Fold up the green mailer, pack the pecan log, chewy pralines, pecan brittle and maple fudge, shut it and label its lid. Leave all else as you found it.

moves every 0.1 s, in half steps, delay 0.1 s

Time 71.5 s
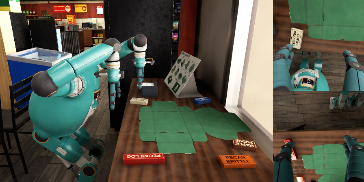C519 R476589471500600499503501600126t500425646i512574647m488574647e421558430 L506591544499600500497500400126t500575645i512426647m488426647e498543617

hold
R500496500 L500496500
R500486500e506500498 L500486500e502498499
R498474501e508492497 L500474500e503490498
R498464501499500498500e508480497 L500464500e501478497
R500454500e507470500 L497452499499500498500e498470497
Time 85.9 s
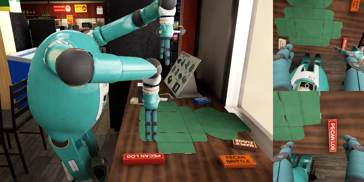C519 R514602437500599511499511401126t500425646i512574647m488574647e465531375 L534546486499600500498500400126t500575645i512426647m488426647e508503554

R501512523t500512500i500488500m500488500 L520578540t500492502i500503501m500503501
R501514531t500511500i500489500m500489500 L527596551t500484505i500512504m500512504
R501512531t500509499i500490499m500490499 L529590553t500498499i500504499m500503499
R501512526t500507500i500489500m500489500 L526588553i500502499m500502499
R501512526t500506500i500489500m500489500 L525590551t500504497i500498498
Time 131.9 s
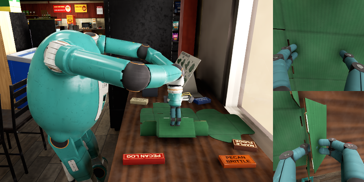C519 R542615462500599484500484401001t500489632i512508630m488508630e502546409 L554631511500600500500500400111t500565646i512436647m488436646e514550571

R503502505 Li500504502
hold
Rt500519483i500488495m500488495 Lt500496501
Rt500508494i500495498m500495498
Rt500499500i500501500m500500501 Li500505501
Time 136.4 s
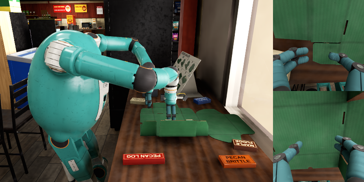C519 R541623492500600500500500400084t500449645i512550646m488550647e508553425 L518631548500600490500490400046t500532631i512469630m488469631e495546620

hold
hold
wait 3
R497502502 L500500500
R496500501 L500498500
hold
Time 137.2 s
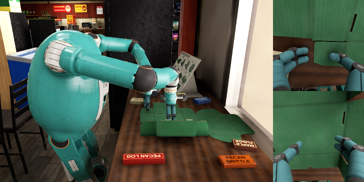C519 R541623492500600500500500400084t500449645i512550646m488550647e508553426 L517634549500600490500490400046t500532630i512469630m488469631e494547620

hold
hold
R501510502
R506532501
R507548500 L500502500
R506538498
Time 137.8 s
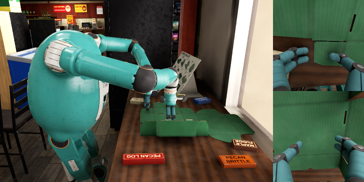C519 R541625492500600500500500400084t500449645i512550646m488550647e508554426 L517634549500600490500490400046t500532630i512469630m488469631e494547620

R503520501
R500516500
R500522500500502500500
R499528498
R501530497
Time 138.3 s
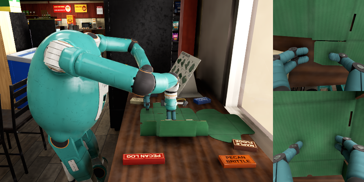C519 R542630493500600500500500400084t500450645i512551646m488551646e507556427 L516634549500600490500490400046t500532630i512469630m488469631e494547620

Rt500498501i500499501m500498501
R499530496m500497501
Ri500498501
Rt500497501m500496501
R499532496 L506498498
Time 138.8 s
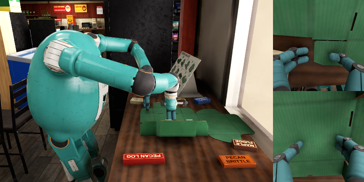C519 R542630493500600501500501400084t500450645i512551646m488552646e507557427 L516634549499600490500490400046t500532630i512469630m488469631e494548620

R501534497i500497501 L510496493499500498500
Rt500497501i500497502m500496502 L513498487
Rt500496501m500495502 L511504488
R499532496 L506508491
L503506491e507498493
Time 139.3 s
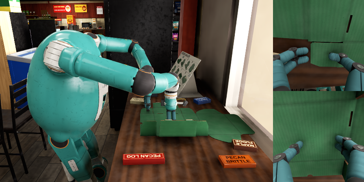C519 R542630493500600500500500400084t500450645i512551647m488551647e507557427 L517635547500599490500490401046t500532630i512469630m488469630e496548619

Rt500496501i500497501m500495501 L503504486
Rm500495501 L504504485i500500501
Rt500496501 L504504488
Rm500495501 L505504489i500501501
Rt500496500
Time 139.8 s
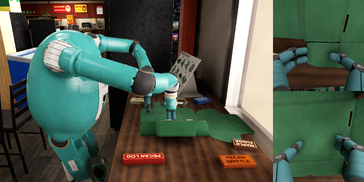C519 R542630493500600500500500400084t500450646i512550647m488551647e507557427 L517635545500600491500491400048t500532629i512467630m488467630e497548616

Rt500495500m500494501 Li500503501m500503501
hold
L504502495i500504501m500504501
L506496494496502501500
L504488492i500505500m500505501
L504478492493500500500
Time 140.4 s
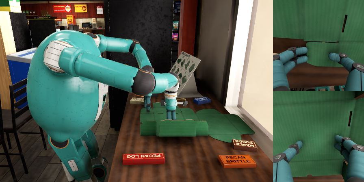C519 R542630492500600500500500400084t500449646i512550647m488550647e507557427 L517634544500599490500490401048t500532629i512467632m488467632e497548616

L503470491492500498500i500506499m500506499
L503464486490500499500i500507498
L504460481488502501500m500507498
L504460473488502501500
Ri500498500 L503468476488500501500i500507497m500508497
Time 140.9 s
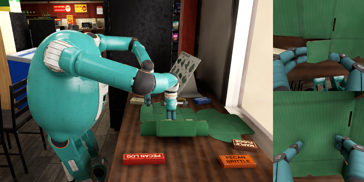C519 R542630492500600500500500400084t500449646i512550647m488550647e507557427 L517626543500599484500484401048t500532629i512467632m488467632e496544619

L503496501486500500500i500507497
R500534500i500499500 L503528527486500500500i500507498
Rt500496500m500495501 L505544535
L503544529496500501500i500502500m500503500
L502536518i500496501m500497501
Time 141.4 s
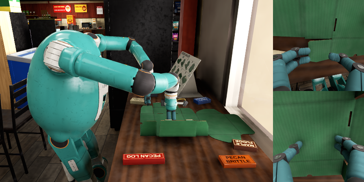C519 R542630492500600500500500400084t500449646i512549646m488550646e507557427 L517628546500597474499474403041t500532629i512474629m488474629e490545625

L503528505m500495501
Rt500496500 L504516492i500495501
Ri500500501 L504508485
L504502478
L503492469t500497500i500502500m500502500e520498479
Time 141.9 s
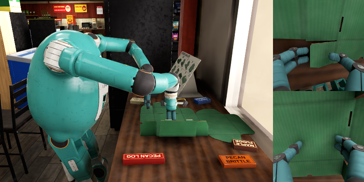C519 R542630492500600500500500400084t500449645i512550646m488550646e507557427 L517632545500597474500474403045t500532629i512469630m488470630e490548625

L502470460503500501500t500498500i500503499m500503499e528486474
L501450451506500501500t500489496i500511497m500511497
L502448446508500502500t500485493i500515495m500515495
L501456437512500499500t500501501i500500501m500500501
L500478428514500500500i500494503m500494503
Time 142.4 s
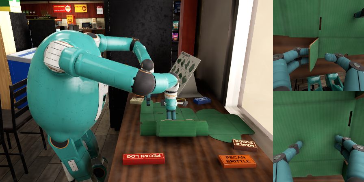C519 R542630493500600500500500400084t500449645i512550647m488550647e507557427 L517622533500598479500479402023t500520625i512480627m488480627e498545617

L501498422513500501500i500490504m500490504
L502518424511500502500i500493502m500493502
L503534433510500501500i500497501
L505552443
Rm500494500 L505556458i500501500m500501500
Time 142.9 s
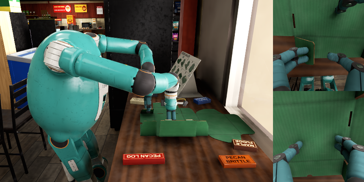C519 R542630493500600500500500400084t500449645i512550647m488550647e507557427 L516625514500599490499490401043t500529630i512469632m488468632e510548594

Rm500494501 L503536479i500502499
Li500503499m500502500
Lm500503499
Rm500493501
Lm500503499
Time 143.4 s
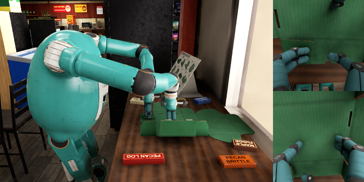C519 R542630492500600500500500400084t500449645i512550647m488550646e507557427 L516631510500599490499490401041t500529630i512472631m488470631e511553588

hold
R500536500t500495501i500501500
hold
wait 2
L506504501
L508504502
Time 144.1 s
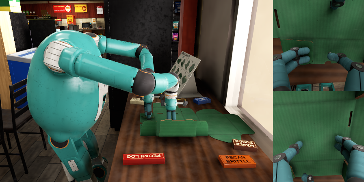C519 R542630493500600500500500400084t500449646i512550646m488551646e507557427 L516631510500599489499489401040t500529630i512472631m488472630e511553588

Ri500500501
hold
hold
Rm500492501 L502484513506500501500t500499500e502478503
L499468527508500502500t500496498i500504499m500503499e504464509
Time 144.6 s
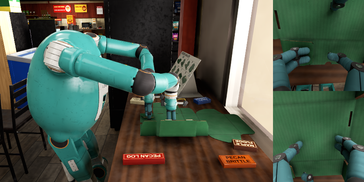C519 R542630493500600500500500400084t500449646i512550646m488551646e507557427 L517631510500599490499490401040t500529630i512472631m488473630e511553588

L500464536507500500500t500489496i500509497m500509497
L500474543504500502500t500487494i500511495m500511496
L504478545t500486494i500512495m500512495
R500534500 L505486547t500492498i500508498m500508498
Rt500494500 L505494547t500493499i500507499m500507499
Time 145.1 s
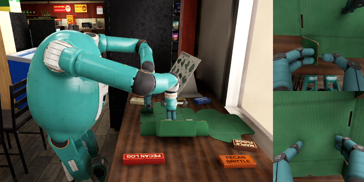C519 R542630492500600500500500400084t500449646i512550646m488550646e507557427 L516622521500600494499494400013t500514624i512484626m488484626e510545595

L504500545t500495500i500505500m500505500
Ri500501501 L503502534502500499500t500505506i500498505m500497505
L503502522504500495500t500503503i500499503m500499503
L505502514504500492500t500493498i500507499m500507499
L504502509503500491500t500487493i500511495m500512495
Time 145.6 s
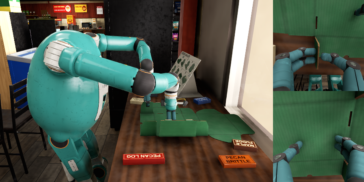C519 R542630492500600500500500400084t500449646i512550647m488550646e507557427 L516622530503600496499496400009t500513627i512487629m488487629e506543604

L504502507503498491500t500501503i500499502m500499502
L503502505503498491500t500498500i500502500m500502500
Rm500492501 L505504504503500491500t500491495i500508496m500508496
Rt500495499 L504506502503500491500t500484488i500513492m500513492
Lt500486490
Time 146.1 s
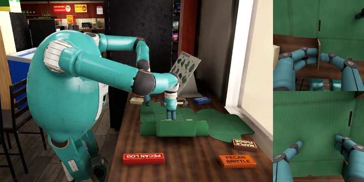C519 R542630492500600500500500400084t500449646i512550647m488550646e507557427 L517622532512599499500499400000t500507626i512492628m488492628e506543604

Lt500484490i500514493m500514493
Rt500495500 L504504499500500500500
Lt500484489i500514492
Rt500495501 Lm500515492
R500534500i500502501
L507504500
L520500501500500507500
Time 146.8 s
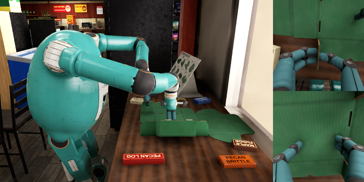C519 R542630493500600500500500400084t500449645i512550647m488550647e507557428 L517621532514599500499500400000t500507627i512491629m488491629e506543604

Rm500491501 L536494500500500514500
L548492499498498516500
R499536498i500502500 L552496499498498516500
Rt500496501 L560502500500498517500
L569510499499498520500
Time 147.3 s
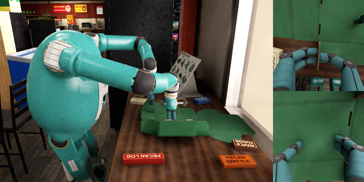C519 R542630493501600500499500400085t500448645i512550647m488550647e507557428 L521620532504600500499500400000t500507628i512492630m488491629e507541603

L568524497500498522500
L564536498500498522500
Rt500497500i500503500 L555546499500498524500
L545550499498498523500
Rt500498500 L527536497t500484487
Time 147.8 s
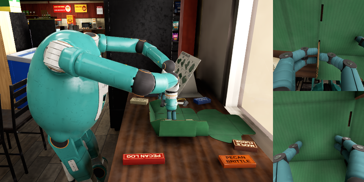C519 R542630493500600500499500400085t500448646i512549647m488550646e507557427 L537624532482598501499500400000t500507627i512492630m488491628e510546593

L511518498499498503500
hold
Rm500492502
Ri500504501 L504502499500500500500
Rt500499501
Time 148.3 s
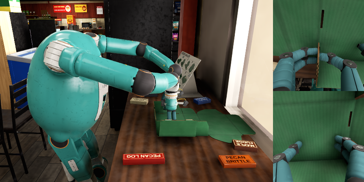C519 R542630493500600500499500400085t500448645i512549646m488550646e507557427 L540628532476597500499500400000t500507627i512492630m488491628e511549589

hold
hold
Ri500503500 L504502499500500500500
hold
Rm500491501
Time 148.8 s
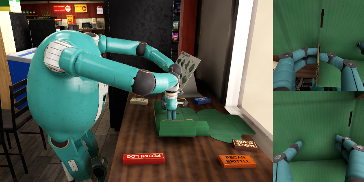C519 R542630493500600500499500400085t500449646i512550647m488550647e507557428 L539627532476597501499500400000t500507627i512492630m488491629e511549589

hold
Lt500485487m500513493
Rt500499500 Lt500492494i500507496m500507497
Lt500501500i500501500m500501500
Ri500503499 Lt500502500i500498500m500499500
Lt500503500i500497500m500497500
Lt500503500i500496500m500496500
Ri500499500m500492501 Lt500506500i500495500m500494500
Lt500505501m500496501
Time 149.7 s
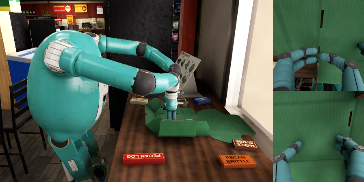C519 R542630493500600500499500400086t500448645i512553646m488550646e507557428 L540627532476597501499500400005t500511628i512489630m488488629e511549589

Rt500500501i500498501 Lt500504501
Lt500502501
Rt500501501i500498500
Ri500497500 L517504500499498496500t500509501i500492500m500492500
L540504499498498487500t500506501i500495501m500495501
Ri500497501 L558498507498500482500t500508501i500492501m500492501
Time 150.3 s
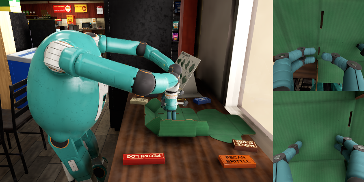C519 R542630493500600500499500400086t500448645i512552646m488550646e507557427 L541627532477597500499500400016t500517629i512484630m488484630e511549589

Rt500502501i500497501 L562490521495500482500t500508500i500491500m500491500
L558486540492500484500t500507500
Ri500496501 L551488557490500485500m500495500
L559482562491498487500
Rt500502501m500492502 L578472556491498487500t500499500i500501500m500501500
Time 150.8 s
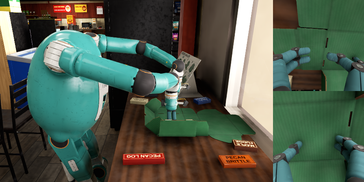C519 R542630493500600500499500400086t500448645i512551646m488550646e507557427 L556625539493600494499494400038t500528629i512473631m488473630e510547594

L581486537493500490500t500503500i500497500m500497500
Rt500503501i500495501 L567516517
L547546505
L527564501500500500500t500502500
Ri500494500 L513554501m500499500
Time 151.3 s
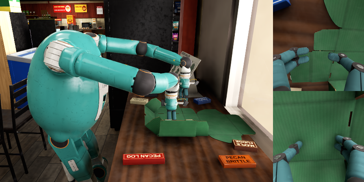C519 R542630493500600500499500400085t500448646i512551647m488550647e507557428 L573625548499599489499489401044t500531629i512470631m488470631e511549590

hold
L504506499
hold
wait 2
Rt500503500m500491501
Ri500498500 L502504499
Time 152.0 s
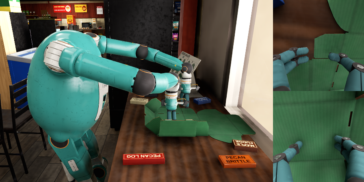C519 R542630493500600500499500400084t500449645i512548646m488550646e507557428 L574631548500599489499489401045t500532629i512469631m488469631e511553587

hold
Ri500499501
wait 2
Ri500500501 L511502498500502500500
Rt500503501 L516504494
L513514491500502500500
Ri500500501 L506524491
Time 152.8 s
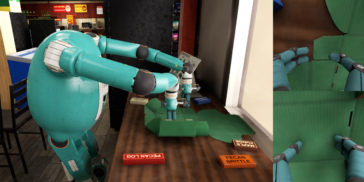C519 R542630493500600500499500400084t500449645i512549646m488551646e507557428 L576632547500599489498489401046t500532629i512469631m488469631e511553585

Rt500503502i500501501m500490502 L503524493
L502518492
L502510489
L501510487
Rm500489501 L502508484
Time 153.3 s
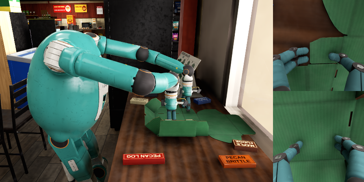C519 R542630493501600500499500400084t500450646i512549647m488551647e507557428 L576635545500599490498490401046t500532629i512469630m488469630e512555581

Ri500502500 L502508484m500500501
Rt500502500 L502508489
hold
Li500501501
hold
Ri500503500m500488500 Li500502501m500502502
